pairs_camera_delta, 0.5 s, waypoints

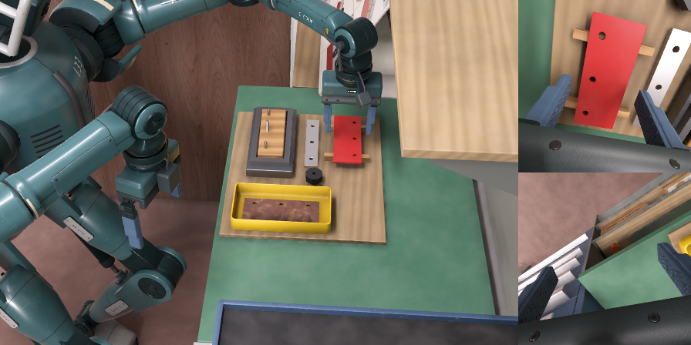R -164 66 1213, 2 72 70, 41 -64 65, 110. L 177 -92 1517, 1 72 69, -100 -4 7, 70. Base. Camera 1049, -2 -72 -69

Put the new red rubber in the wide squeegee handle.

R: position x=+0 y=+0 z=+0 | L: position x=+1 y=+12 z=+11 rotation rx=-0.1 ry=+0.3 rz=+0.0 grip=-6 | base forward=+0 left=+0 turn_left=+0.0
